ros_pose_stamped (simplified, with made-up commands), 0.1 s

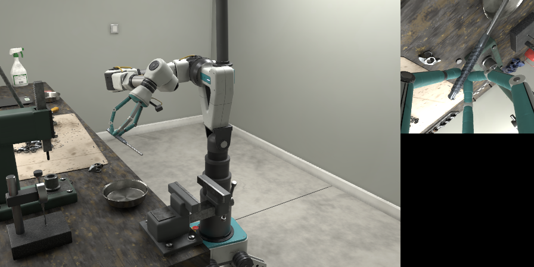R 507 188 166, 67 24 -71, 57 45 69, 5, tips 0 -17 199, 5 4 197, -3 3 198. Base. Camera 684 1494 655, -34 -87 -35, -93 36 2
pose: {position: {x: 0.5065, y: 0.1880, z: 0.1656}, orientation: {x: 0.438, y: 0.813, z: 0.287, w: 0.255}}
gripper: {position: 0.0052}
thumb: {thumb_x: 0.0000, thumb_y: -0.0169, thumb_z: 0.1987}
index: {index_x: 0.0045, index_y: 0.0036, index_z: 0.1970}
middle: {middle_x: -0.0028, middle_y: 0.0033, middle_z: 0.1982}
base: {forward: 0.0000, left: 0.0000, turn_left: 0.000}

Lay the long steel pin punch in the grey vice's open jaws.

pose: {position: {x: 0.4950, y: 0.2285, z: 0.1705}, orientation: {x: 0.524, y: 0.761, z: 0.314, w: 0.218}}
gripper: {position: 0.0386}
thumb: {thumb_x: 0.0010, thumb_y: 0.0140, thumb_z: 0.1865}
index: {index_x: -0.0249, index_y: -0.0144, index_z: 0.1794}
middle: {middle_x: 0.0226, middle_y: -0.0260, middle_z: 0.1792}
base: {forward: 0.0001, left: 0.0002, turn_left: 0.000}
